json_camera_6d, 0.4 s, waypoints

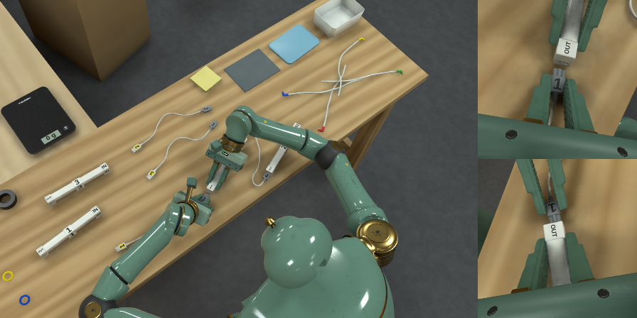R -74 73 1528, -39 87 31, -87 -46 18, 21. L -106 122 1505, 27 -17 95, 88 45 -17, 16. Camera 1414, 6 -46 -88
{"right": {"position": [-0.074, 0.073, 1.528], "rotation": [-0.301, 0.193, -0.934, -0.868, -0.460, 0.185], "gripper": 0.021}, "left": {"position": [-0.106, 0.122, 1.505], "rotation": [0.395, -0.880, -0.265, 0.879, 0.446, -0.171], "gripper": 0.016}}

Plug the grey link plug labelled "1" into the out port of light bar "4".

{"right": {"position": [-0.074, 0.073, 1.529], "rotation": [-0.301, 0.197, -0.933, -0.869, -0.459, 0.184], "gripper": 0.000}, "left": {"position": [-0.105, 0.120, 1.506], "rotation": [0.406, -0.874, -0.268, 0.870, 0.459, -0.178], "gripper": 0.000}}
